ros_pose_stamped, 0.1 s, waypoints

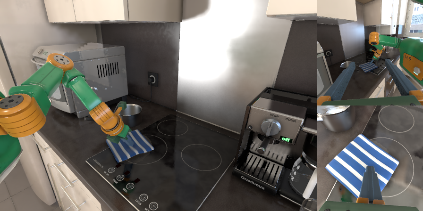R 300 -374 31, 49 -26 -84, -47 -88 0, 0. L 344 110 305, -11 -99 -7, -99 10 6, 80. Camera -279 -457 457, 91 -5 -41, -6 -100 0
right_pose: {position: {x: 0.3002, y: -0.3738, z: 0.0314}, orientation: {x: 0.929, y: -0.233, z: 0.278, w: 0.069}}
right_gripper: {position: 0.0000}
left_pose: {position: {x: 0.3443, y: 0.1097, z: 0.3052}, orientation: {x: 0.504, y: -0.529, z: 0.441, w: 0.522}}
left_gripper: {position: 0.0800}

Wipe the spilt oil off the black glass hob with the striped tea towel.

right_pose: {position: {x: 0.3013, y: -0.3725, z: 0.0285}, orientation: {x: 0.929, y: -0.237, z: 0.277, w: 0.066}}
left_pose: {position: {x: 0.3453, y: 0.1089, z: 0.3050}, orientation: {x: 0.504, y: -0.529, z: 0.441, w: 0.521}}
